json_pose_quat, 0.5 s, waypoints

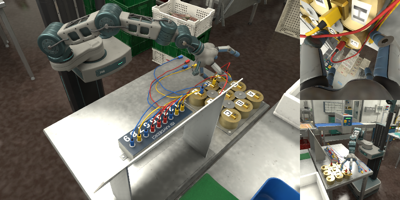R 586 370 86, 41 64 -65, -84 54 0, 150, tips 0 -84 158, 82 0 158, 0 85 157, -84 0 157. Base. Camera 1009 -427 717, -54 46 -71, 66 75 -1
{"arm": {"position": [0.586, 0.370, 0.086], "rotation": [0.366, -0.437, 0.797, 0.199], "gripper": 0.150, "thumb": [0.000, -0.084, 0.158], "index": [0.082, 0.000, 0.158], "middle": [0.000, 0.085, 0.157], "ring": [-0.084, 0.000, 0.157]}, "base": [0.000, 0.000, 0.000]}

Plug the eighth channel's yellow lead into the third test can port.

{"arm": {"position": [0.554, 0.374, 0.082], "rotation": [0.369, -0.437, 0.795, 0.203], "gripper": 0.151, "thumb": [0.000, -0.085, 0.157], "index": [0.085, 0.000, 0.157], "middle": [0.000, 0.084, 0.157]}}
